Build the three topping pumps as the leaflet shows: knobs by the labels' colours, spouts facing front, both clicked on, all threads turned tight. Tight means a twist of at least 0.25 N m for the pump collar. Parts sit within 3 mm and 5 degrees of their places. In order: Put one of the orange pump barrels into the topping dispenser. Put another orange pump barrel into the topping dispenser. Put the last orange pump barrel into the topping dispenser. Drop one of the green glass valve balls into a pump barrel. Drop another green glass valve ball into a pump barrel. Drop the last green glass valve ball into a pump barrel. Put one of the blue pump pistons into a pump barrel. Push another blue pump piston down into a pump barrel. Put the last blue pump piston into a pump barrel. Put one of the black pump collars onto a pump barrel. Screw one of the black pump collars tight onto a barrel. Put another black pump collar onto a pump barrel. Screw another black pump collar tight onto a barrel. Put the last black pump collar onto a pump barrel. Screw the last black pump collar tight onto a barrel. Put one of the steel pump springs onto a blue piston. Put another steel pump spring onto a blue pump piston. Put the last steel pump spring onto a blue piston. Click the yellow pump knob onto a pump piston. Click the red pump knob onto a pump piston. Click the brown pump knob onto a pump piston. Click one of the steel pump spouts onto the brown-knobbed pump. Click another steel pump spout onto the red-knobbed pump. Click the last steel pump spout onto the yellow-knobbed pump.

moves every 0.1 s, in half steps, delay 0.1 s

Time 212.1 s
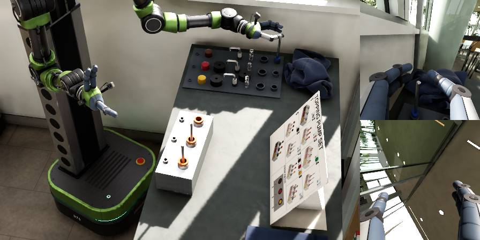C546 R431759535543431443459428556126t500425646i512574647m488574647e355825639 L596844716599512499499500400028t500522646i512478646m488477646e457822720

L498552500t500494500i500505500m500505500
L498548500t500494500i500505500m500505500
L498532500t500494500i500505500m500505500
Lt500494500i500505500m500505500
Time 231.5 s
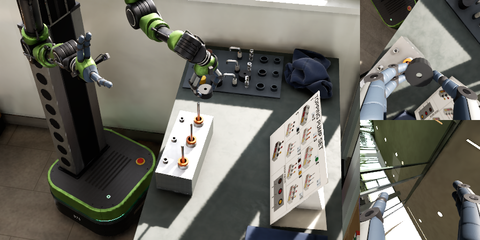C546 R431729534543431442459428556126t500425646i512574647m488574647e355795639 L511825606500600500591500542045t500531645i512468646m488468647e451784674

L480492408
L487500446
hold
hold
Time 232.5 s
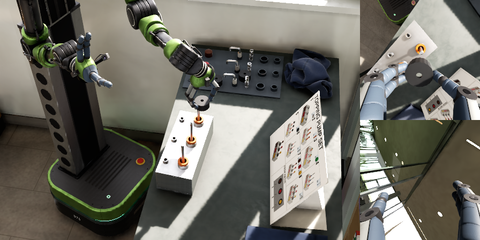C546 R431729534543431442459428556126t500425646i512574647m488574647e355795639 L508824591500600500591500542045t500531645i512468646m488468647e453775661

L501498504t500484497i500515496m500515496
hold
hold
L492502518
L486508534
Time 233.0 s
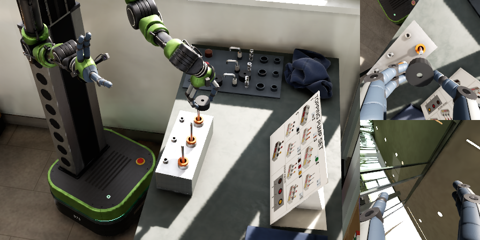C546 R431729534543431442459428556126t500425646i512574647m488574647e355795639 L508824591500600500591500542045t500532645i512469646m488469646e454775661

L479512548
L478516553500498500500
L483530541500484500500
L490548525500466500500
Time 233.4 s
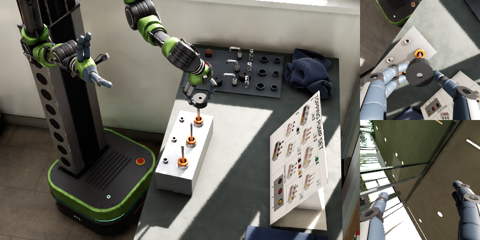C546 R431729534543431442459428556126t500425646i512574647m488574647e355795639 L506825597500600500591500542045t500532645i512469646m488469646e451780666

L496568507500434500500
L500582498500406500500
L503588495500388500500
L503588497500382500500
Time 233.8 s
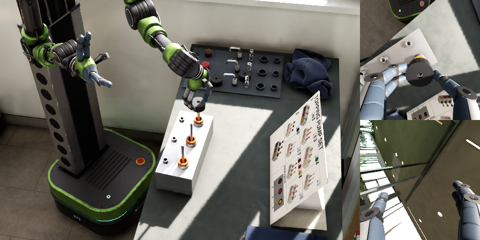C546 R431729534543431442459428556126t500425646i512574647m488574647e355795639 L504835599500600499575500566045t500532645i512469646m488469646e452778665

L502574501502394500500
L499560506502412500500
L498540509502436500500
L498522509500462500500
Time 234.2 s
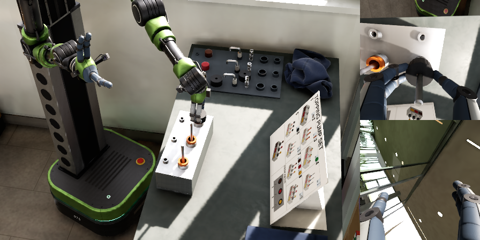C546 R431729534543431442459428556126t500425646i512574647m488574647e355795639 L505848598500600500526500597045t500532645i512470646m488470646e461765653

hold
L499502504
hold
hold
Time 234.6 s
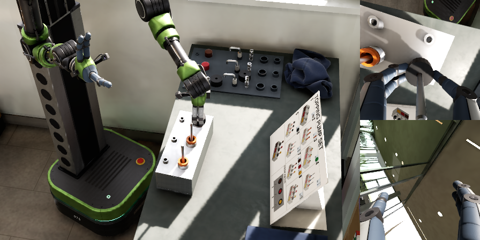C546 R431729534543431442459428556126t500425646i512574647m488574647e355795639 L504851598500600500509500600045t500532645i512469646m488470646e464758649

hold
hold
L501500504500536500500
L501500504500572500500
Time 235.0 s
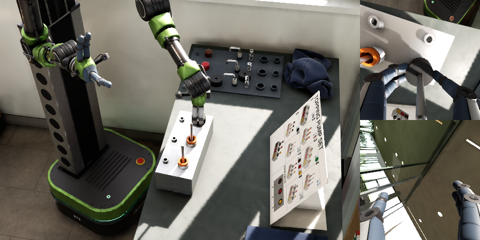C546 R431729534543431442459428556126t500425646i512574647m488574647e355795639 L504851598500600500509500600045t500532645i512469646m488470646e465757648

L501500504500612500500
L501500504500634500500t500482496i500513497m500512498
L501500504500648498500
L501500504500654498500
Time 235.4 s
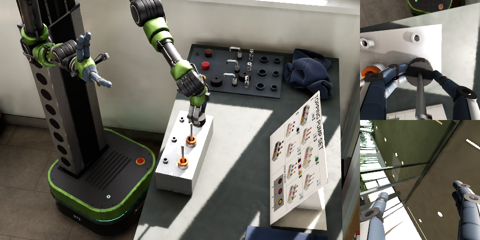C546 R431729534543431443458428556126t500425646i512574647m488574647e355795639 L505851598499600500562501578045t500532645i512469646m488470646e455774660

L501500504500658498500
L501500504500660498500
L499500504500660498500
L499500504499656496500
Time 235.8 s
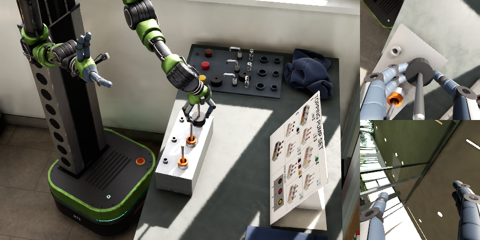C546 R431729534543431443459428556126t500425646i512574647m488574647e355795639 L505851598498600500599502516045t500532645i512469646m488469646e449783671

L501500504497644497500
L501500504497626497500
L501500504497588497500
L501500504497550497500
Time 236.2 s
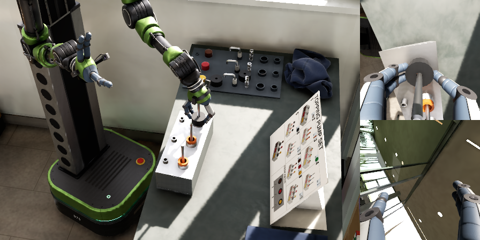C546 R431729534543431443459428556126t500425646i512574647m488574647e355795639 L504851598499600501580502441045t500532645i512469646m488469646e447789682

hold
hold
hold
hold
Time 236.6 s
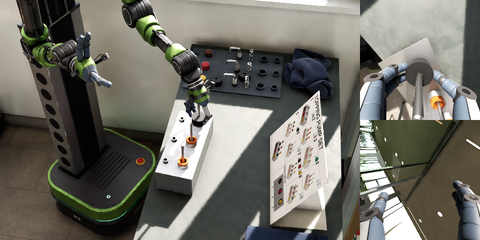C546 R431729534543431442459428556126t500425646i512574647m488574647e355795639 L504851598500600500566500425045t500531645i512469646m488469646e447789684

L501498504t500487497i500511498m500510498
Lt500496499i500504499m500504499
Lt500501500i500499500m500499500
L501498504502496500500t500502500i500498500m500498500
L501496504503468503500t500503500i500497500m500497500
L503496503506432507500t500504500i500496500m500496500
L503496503507396511500t500505500m500496500
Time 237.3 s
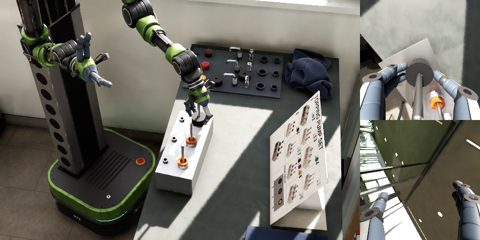C546 R431729534543431442459428556126t500425646i512574647m488574647e355795639 L505851598499600500569501428050t500534645i512467646m488466646e447789684

L502496501507372513500t500503500
L502496501503356514500
L502496501501350512500
L501498504499348506500
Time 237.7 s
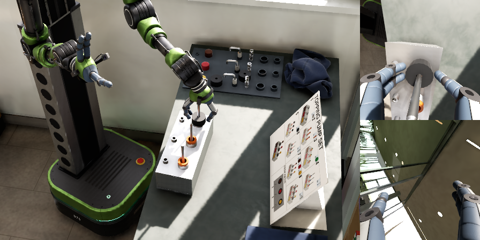C546 R431729534543431442459428556126t500425646i512574647m488574647e355795639 L505851599491600501598509482057t500538645i512464646m488463646e450785676

L501496506500348502500
L499496506502348500500
L499496506502348500500
L499498504502348500500
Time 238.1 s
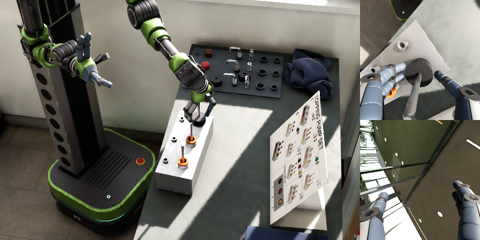C546 R431729534543431442459428556126t500425646i512574647m488574647e355795639 L505851599490599492579513560058t500538645i512463646m488463646e454779667

L497498505502348500500
L497496505502348500500
L497496505502348501500
L497496505500348502500
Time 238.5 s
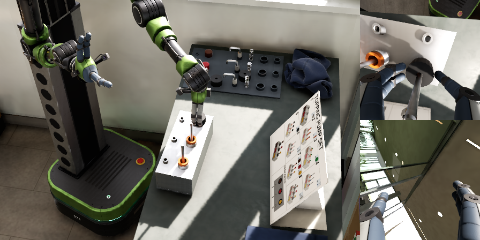C546 R431729534543431442459428556126t500425646i512574647m488574647e355795639 L504851598499599487508513599058t500538645i512463646m488463646e460772660

L495498505500348502500
L495498503500350502500
L497498503500350502500
L496498501500348502500
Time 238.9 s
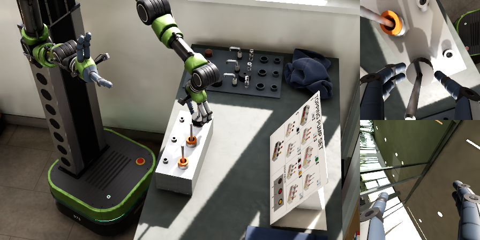C546 R431729534543431442459428556126t500425646i512574647m488574647e355795639 L504851598510599491425513565058t500538645i512463646m488463646e465770661

L498498500500348502500
L496496501500348502500
L498496500499348502500
L498498500499348502500
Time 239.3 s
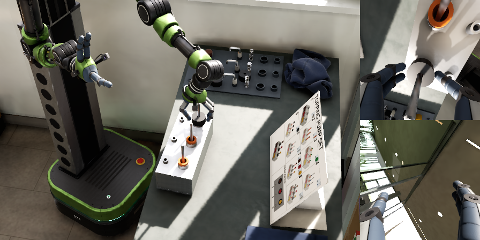C546 R431729534543431442459428556126t500425646i512574647m488574647e355795639 L505851598513599500401513499058t500538645i512463646m488463646e464774666

L498498500499348502500
L498498500499348502500
L498498500498348500500
L500498500498348500500
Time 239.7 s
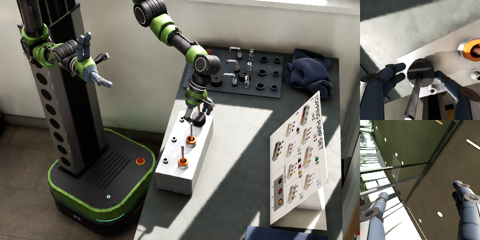C546 R431729534543431443459428556126t500425646i512574647m488574647e355795639 L505851598508599510434513426058t500538645i512463646m488463646e459781673

L500498500498350499500
L501498498498362499500
L501498498496378499500
L500498498496416499500
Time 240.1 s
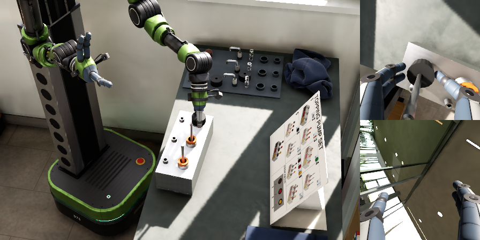C546 R431729534543431443459428556126t500425646i512574647m488574647e355795639 L505851598499599514510514401058t500538645i512463646m488463646e454785678

hold
hold
hold
hold
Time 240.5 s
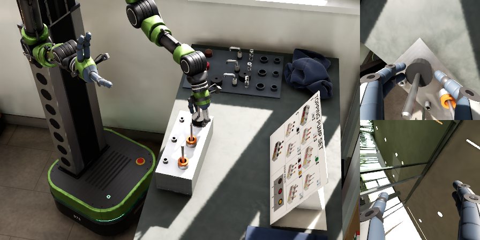C546 R431729534543431442459428556126t500425646i512574647m488574647e355795639 L505851598495599510544512411058t500538645i512463646m488463646e452786679

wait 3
L499500502t500495500i500505500m500505500
L499502502
Lt500495500
L499500502500504500500t500495500i500505500m500505500
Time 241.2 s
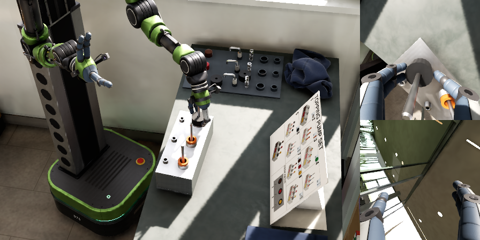C546 R431729534543431442459428556126t500425646i512574647m488574647e355795639 L505851598495599511545512411051t500535645i512466646m488466646e451786679

L497500503500534500500t500499500i500500501m500500501
L497500503500568500500t500494499i500504500m500505500
L497500503500606500500t500487497i500510498m500509498
L494498501500630500500t500482495i500513497m500513497
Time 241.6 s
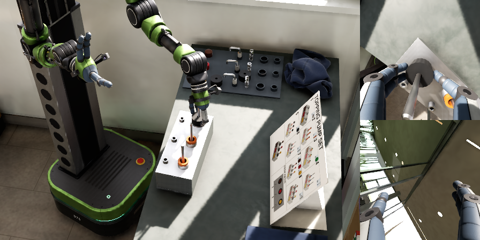C546 R431729534543431442459428556126t500425646i512574647m488574647e355795639 L505851598496599512531512406048t500533645i512468647m488467647e452786679

L495498503500644500500t500482495
L495498503498650500500t500481495i500513497m500513497
L495498505499652502500
L495498505499654502500
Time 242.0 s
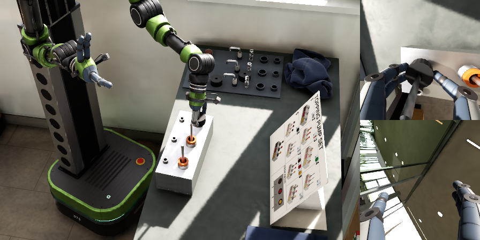C546 R431729534543431442459428556126t500425646i512574647m488574647e355795639 L504852598506599512461513409045t500532645i512470646m488469646e456783676

L496498507500654502500
L496498509500652502500
L498498509500652502500
L498498509502652501500
